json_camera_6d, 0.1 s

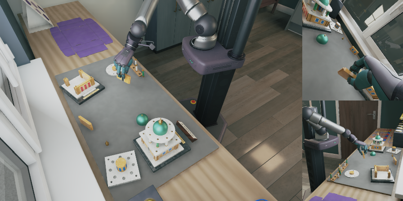R -142 -131 1056, -20 72 66, -46 53 -71, 7, tips 15 34 124, 24 56 125, 6 56 126, -10 43 56, -22 42 51. Base. Camera 798, -1 -69 -73
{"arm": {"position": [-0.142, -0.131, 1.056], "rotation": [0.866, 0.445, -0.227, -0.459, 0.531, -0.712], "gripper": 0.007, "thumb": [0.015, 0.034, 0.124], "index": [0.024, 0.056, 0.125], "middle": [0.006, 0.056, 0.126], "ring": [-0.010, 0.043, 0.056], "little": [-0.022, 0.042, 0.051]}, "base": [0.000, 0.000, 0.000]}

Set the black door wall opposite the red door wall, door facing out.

{"arm": {"position": [-0.158, -0.144, 1.063], "rotation": [0.747, 0.548, -0.376, -0.633, 0.416, -0.653], "gripper": 0.000, "thumb": [0.016, 0.048, 0.119], "index": [0.023, 0.049, 0.123], "middle": [0.005, 0.048, 0.123], "ring": [-0.010, 0.043, 0.056], "little": [-0.021, 0.042, 0.051]}, "base": [0.000, 0.000, 0.000]}
